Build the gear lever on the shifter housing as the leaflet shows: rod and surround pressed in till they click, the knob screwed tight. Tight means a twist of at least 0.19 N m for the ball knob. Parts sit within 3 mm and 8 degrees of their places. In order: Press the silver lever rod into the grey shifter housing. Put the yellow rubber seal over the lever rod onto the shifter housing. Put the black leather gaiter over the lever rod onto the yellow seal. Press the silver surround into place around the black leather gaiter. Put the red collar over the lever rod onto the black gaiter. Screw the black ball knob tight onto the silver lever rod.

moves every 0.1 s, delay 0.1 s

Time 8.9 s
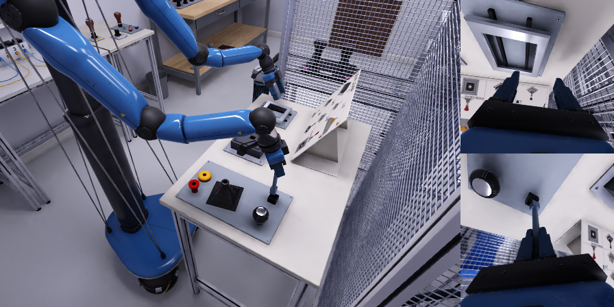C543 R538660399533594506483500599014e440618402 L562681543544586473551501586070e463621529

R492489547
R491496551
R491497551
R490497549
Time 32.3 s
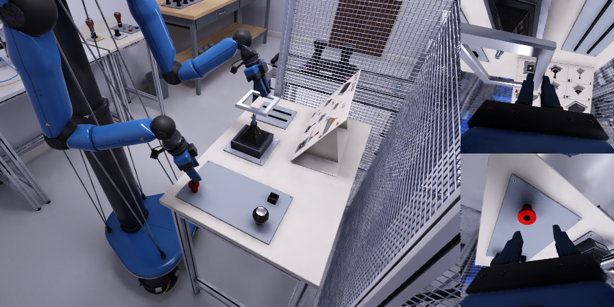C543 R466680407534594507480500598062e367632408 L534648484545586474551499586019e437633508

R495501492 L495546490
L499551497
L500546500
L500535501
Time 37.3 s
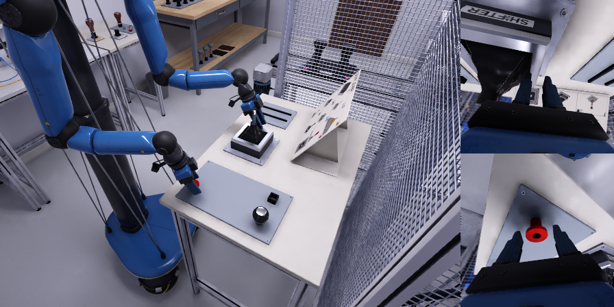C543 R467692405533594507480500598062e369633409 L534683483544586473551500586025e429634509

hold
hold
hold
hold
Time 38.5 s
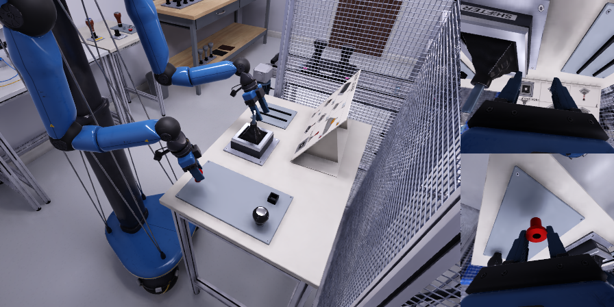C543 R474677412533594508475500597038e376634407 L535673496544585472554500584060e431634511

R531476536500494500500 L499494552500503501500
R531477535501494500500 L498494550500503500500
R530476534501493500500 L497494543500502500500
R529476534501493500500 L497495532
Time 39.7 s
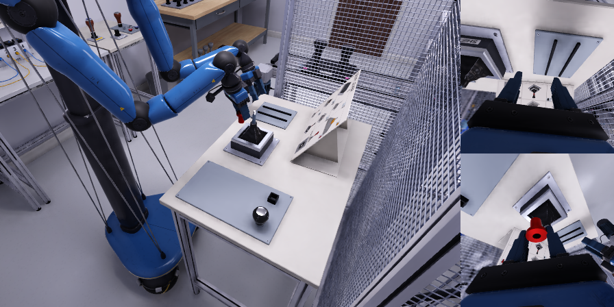C543 R515647460529594517448500586038e429623423 L534670523542586470558500581060e435633516

R528491533500494500500
R522496526501496500500
R514499517
R507500507500499499500
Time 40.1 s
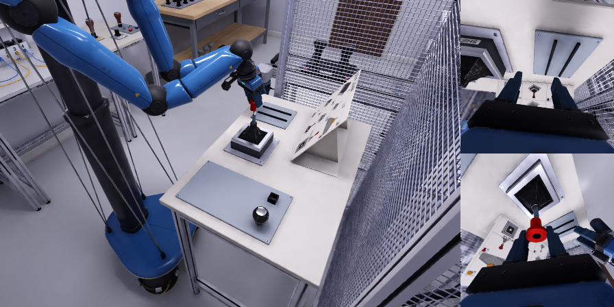C543 R525644472527594520443500582038e439615430 L534670523542586470558500581060e435633516

hold
L499499500
R499500500
hold
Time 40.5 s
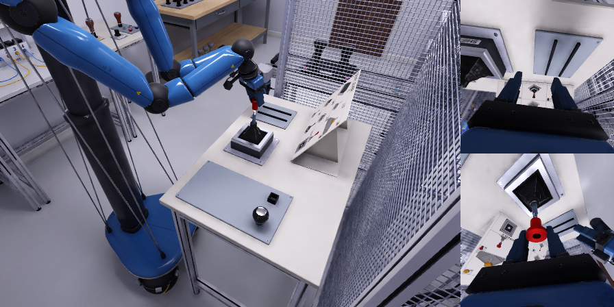C543 R525644472528594519443500582038e439615430 L534670523542586470558500581060e435633516

hold
hold
R500507499
R500514499501500501500
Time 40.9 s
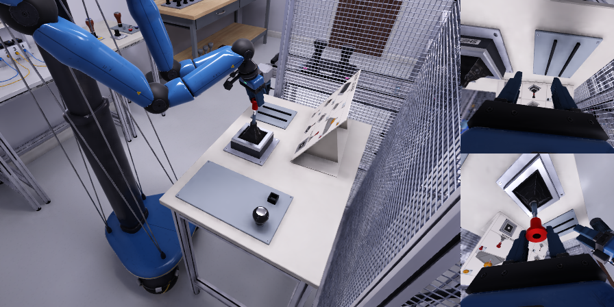C543 R525646472528594519443500582038e439615430 L534670523542586470558500581060e435633516

R499517499
R500517499
R500521499
R500524500
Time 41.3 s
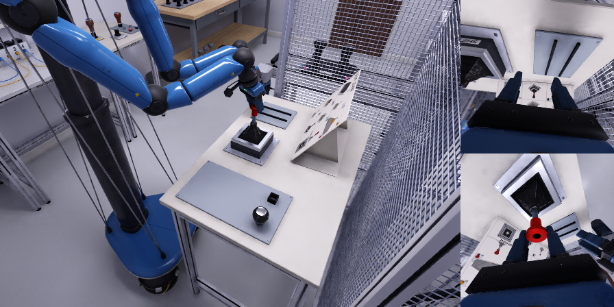C543 R525654472527594520442499582038e438616429 L534670523542586470558500581060e435633516

R500522500
R500516500
R500508500
R500503500
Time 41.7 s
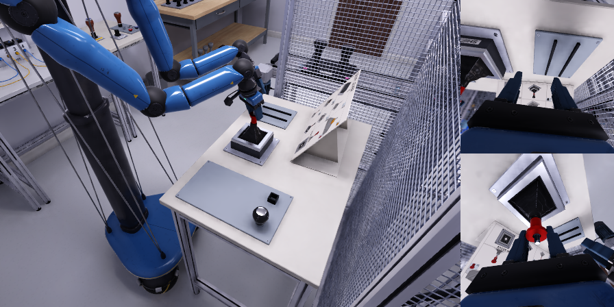C543 R525661472527594520442499582038e437617428 L534670523542586470558500581060e435633516

hold
hold
R500501500500500500538
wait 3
R500500500
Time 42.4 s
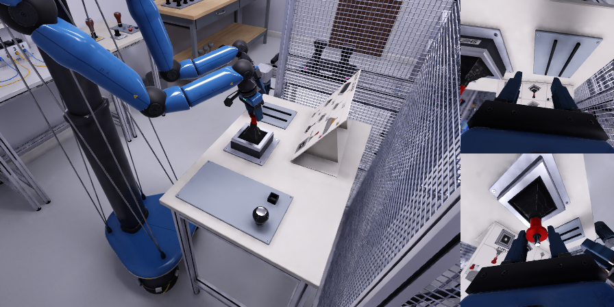C543 R525662472527594520442499582057e436617428 L534670523542586470558500581060e435633516

hold
hold
hold
R494500495
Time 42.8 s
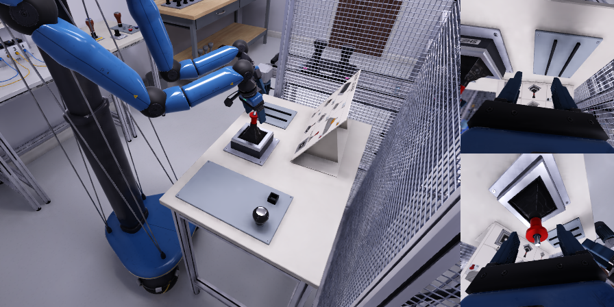C543 R525662472527594520442499582076e436617428 L534670523542586470558500581060e435633516

R484500486500499500500
R475501475499497500500
R470502464498494500500
R474504456497490501500
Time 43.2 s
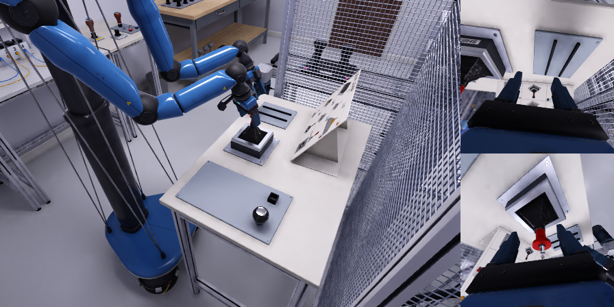C543 R516662461527594520439501579076e427624422 L534670523542586470558500581060e435633516

R484506452496485502500
R494507452495483502500
R502508455495482502500
R506508457495481502500
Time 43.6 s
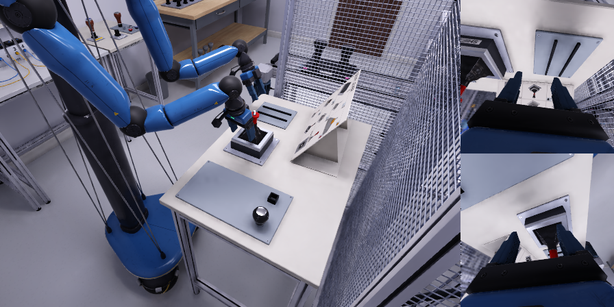C543 R512665441519596519421504562076e424627414 L534670523542586470558500581060e435633516

R507507458495481501500
R506506458495482501500
R505507457495482501500
R506507457494482501500
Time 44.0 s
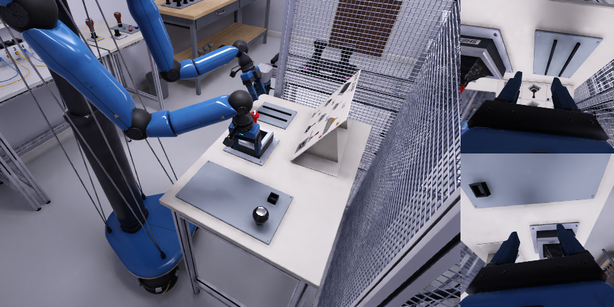C543 R514668422512598517407505536076e429625409 L534670523542586470558500581060e435633516

R507506457494482501500
R507506457495482502500
R507507457495481502500
R507507457494481501500
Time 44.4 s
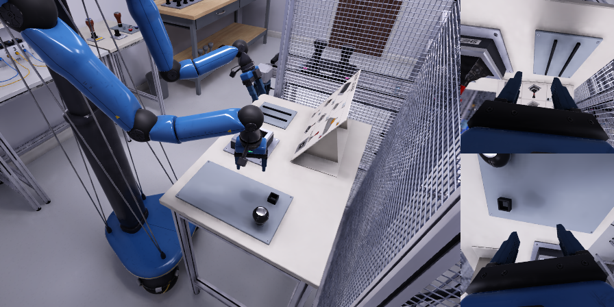C543 R518671403506599512400505508076e435621403 L534670523542586470558500581060e435633516

R506507457495482501500
R506506457495482501500
R507506457495482501500
R507506459495482501500
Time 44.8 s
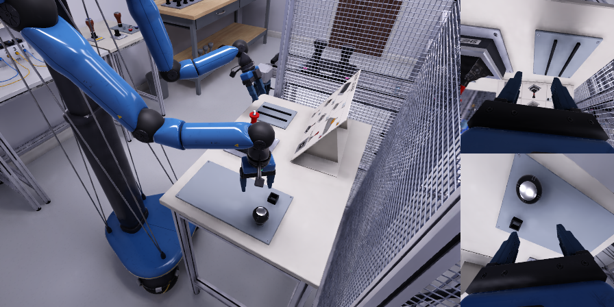C543 R521674384501600506402502480076e441616396 L534670523542586470558500581060e435633516

R506505461495483501500
R505504469496487500500
R503503481497493500500
R501501491498497500500
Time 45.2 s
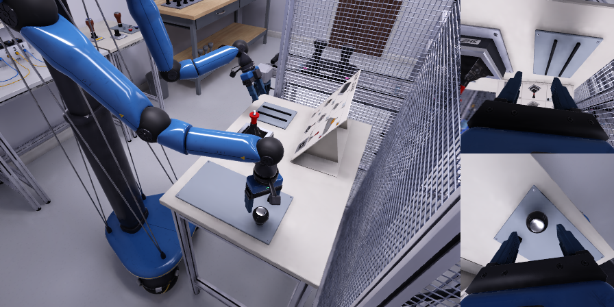C543 R523677370499600501408500462076e446611391 L534670523542586470558500581060e435633516

hold
R500499500
hold
hold
R500512501
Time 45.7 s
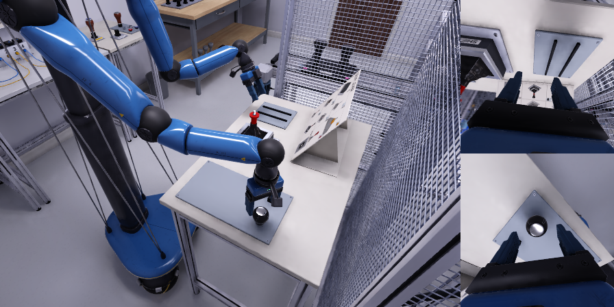C543 R523677370499600500408499461076e446611391 L534670523542586470558500581060e435633516

R500524502
R500527502
R501524501500500499500
R500518500
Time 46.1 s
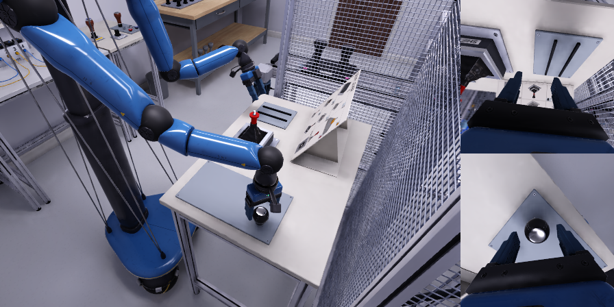C543 R523686370499600500408499461076e448609390 L534670523542586470558500581060e435633516

R500510500
R500504500
hold
hold
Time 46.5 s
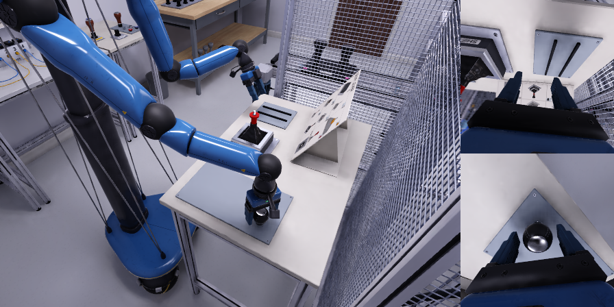C543 R523690370500600500408500461076e449608390 L534670523542586470558500581060e435633516

R500499500500500500466
hold
hold
hold
hold
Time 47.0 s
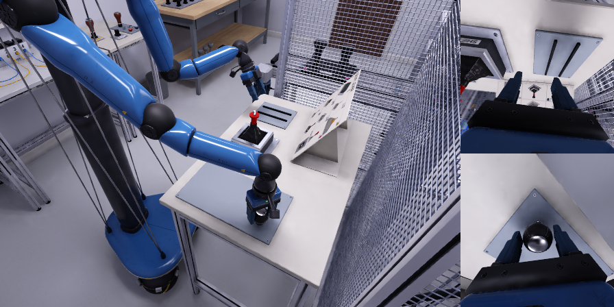C543 R523690370500600500408500461053e449608390 L534670523542586470558500581060e435633516

hold
R499498500
R499486501
R500472503500499500500
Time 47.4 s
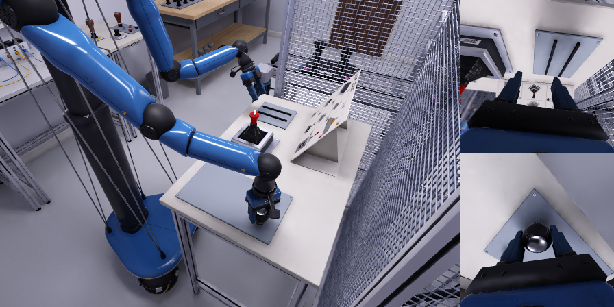C543 R523688370500600500408500461052e448609391 L534670523542586470558500581060e435633516

R501463515500494500500
R501462529500489500500
R502467540500485500500
R503473548500482501500
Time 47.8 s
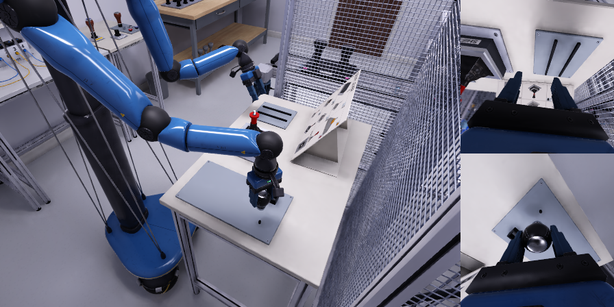C543 R524673381501600500415501448052e445613396 L534670523542586470558500581060e435633516

R503477551500480501500
R503478550501480500500
R503477549501481500500
R503476549500481500500
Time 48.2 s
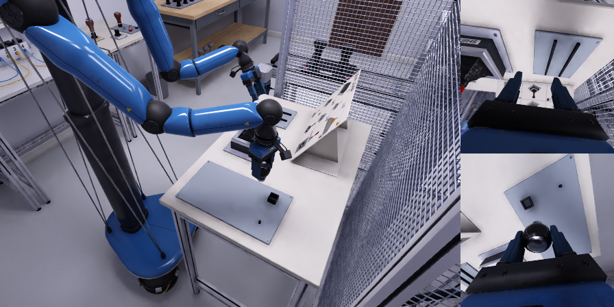C543 R525663403500600500434500425052e445614405 L534670523542586470558500581060e435633516

R502477549500481500500
R502477549501481500500
R503477549501481501500
R503477550500481500500
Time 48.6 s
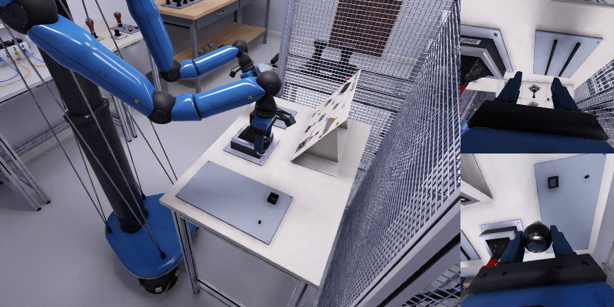C543 R526654422500600500455500411052e447612412 L534670523542586470558500581060e435633516

R503477550500481500500
R502477549500481500500
R502478548500481500500
R500482548500481500500
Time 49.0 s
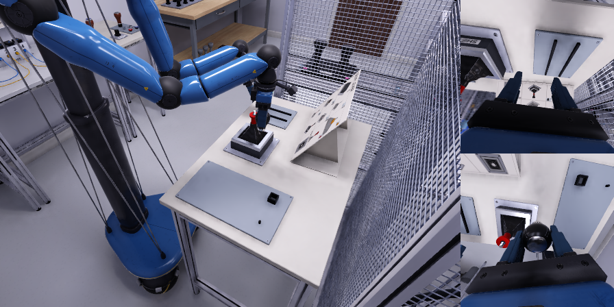C543 R527643447500600500487500401052e453604426 L534670523542586470558500581060e435633516

R496489548501481500500
R491497546501481500500
R490503537500485500500
R491505527500489500500
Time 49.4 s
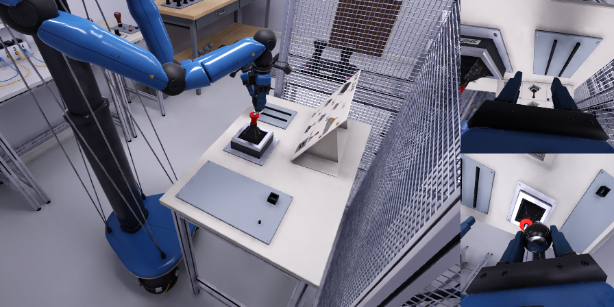C543 R525642466500600499514500401052e453600435 L534670523542586470558500581060e435633516

R494504515501494500500
R497502506
hold
hold
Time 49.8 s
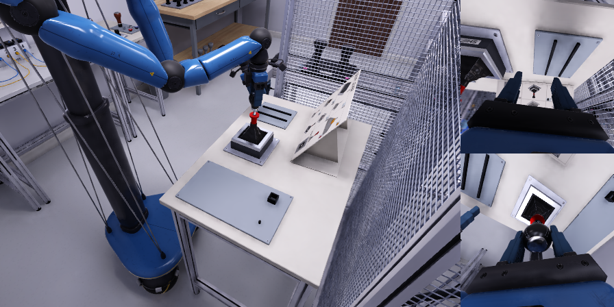C543 R523643471500600500519500402052e452600437 L534670523542586470558500581060e435633516

hold
hold
R499504500
R498508500499500499500
R498509499
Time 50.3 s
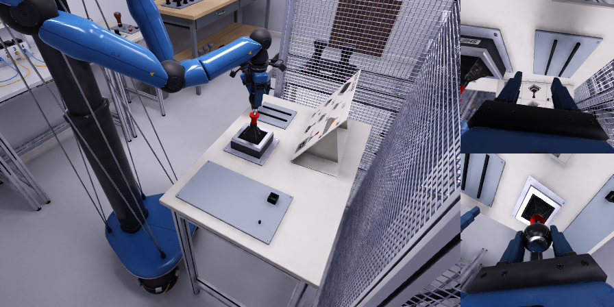C543 R523644470500600500519500402052e452600437 L534670523542586470558500581060e435633516

R499508500
R500507500
R500506500500504500500
R499503500500523500500
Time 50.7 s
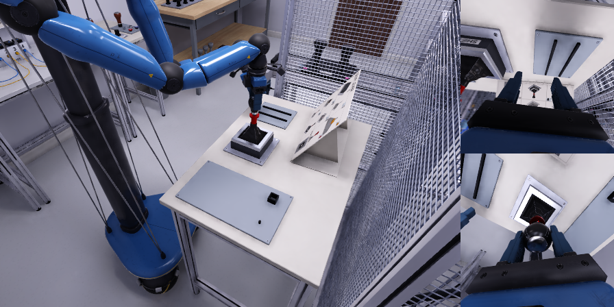C543 R523648470501600500518500402053e451601437 L534670523542586470558500581060e435633516

R499503501500543500500
R499503501500553501500
R499503501500555501500
R499503501500555500500
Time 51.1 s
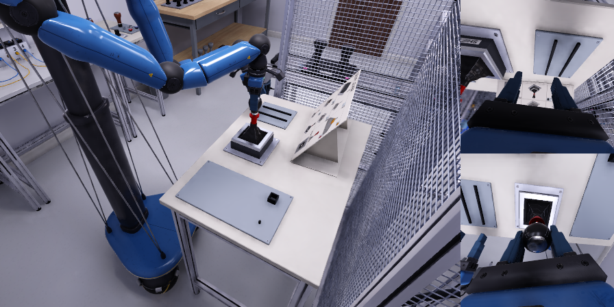C543 R523648470500600499466500406052e451601437 L534670523542586470558500581060e435633516

R500503501500555500500
R500503501500555500500
R500503501501555500500
R500503501501555500500
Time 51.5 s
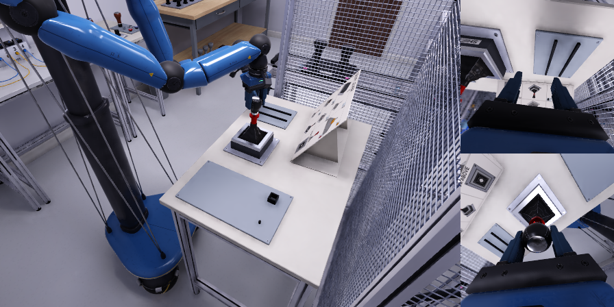C543 R523648471500600499404500472052e452600437 L534670523542586470558500581060e435633516

R500503501500555500500
R500503501500555500500
R500503500500555500500
R501503500500554500500
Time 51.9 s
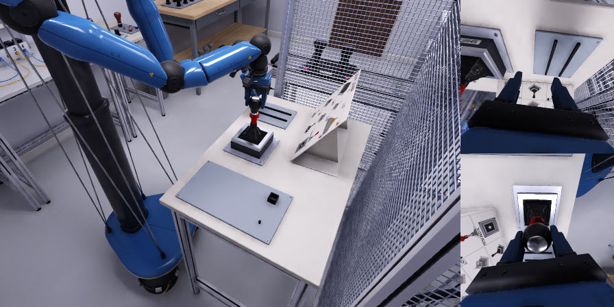C543 R523648471500600500409500543052e452600437 L534670523542586470558500581060e435633516

R501503500500555500500
R500503500500555500500
R500503500500555500500
R500503500500555500500
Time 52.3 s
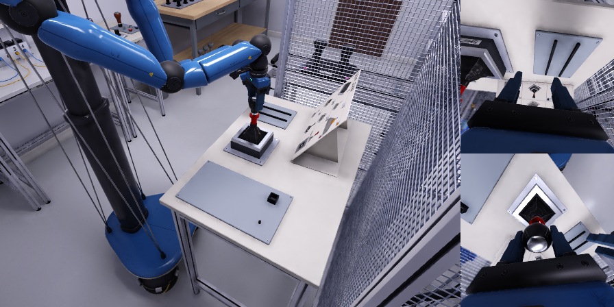C543 R523648470500600500470500595052e452600437 L534669523542586470558500581060e435633516

R500503499500555500500
R500503499500555500500
R500503499500555500500
R500503499500555500500
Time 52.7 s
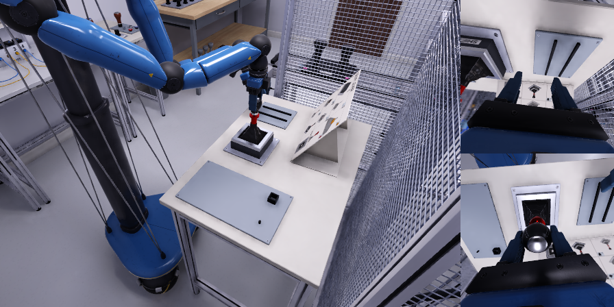C543 R523648470500600501558499581052e451601437 L534670523542586470558500581060e435633516

R499503499500555500500
R499503500500555500500
R499503500500555500500
R499503500500555500500
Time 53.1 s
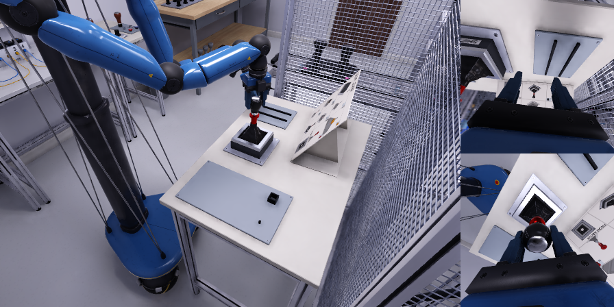C543 R523648470501600500597499522052e451601437 L534670523542586470558500581060e435633516

R499503500500555500500
R499503500500555500500
R499503500500552500500
R499503500500533500500
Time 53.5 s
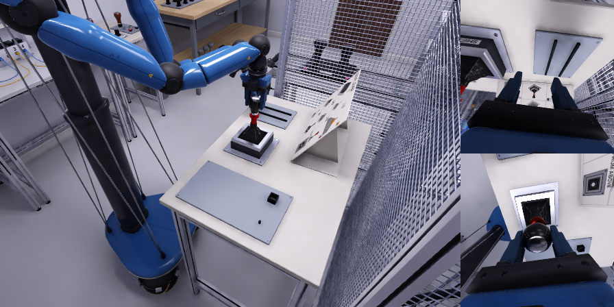C543 R523648470501600500576499436052e451601437 L534670523542586470558500581060e435633516

hold
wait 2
R499503500500500500515
R499503500500500500510
hold
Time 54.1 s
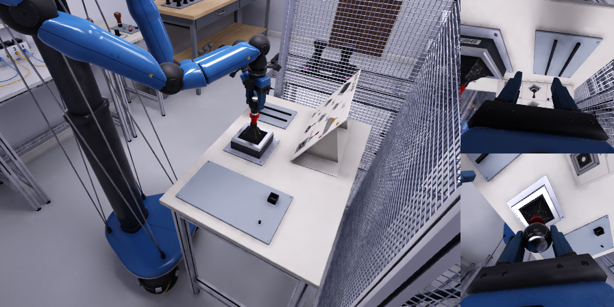C543 R523648470501600500563499422052e451601437 L534670523542586470558500581060e435633516

hold
hold
hold
hold
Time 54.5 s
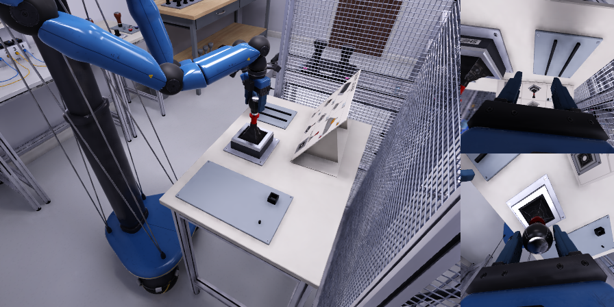C543 R523649470501600500563499422062e451602437 L534670523542586470558500581060e435633516

hold
R500499500500488500500
R500499500500466500500
R500499500500452500500
R500500500500447500500
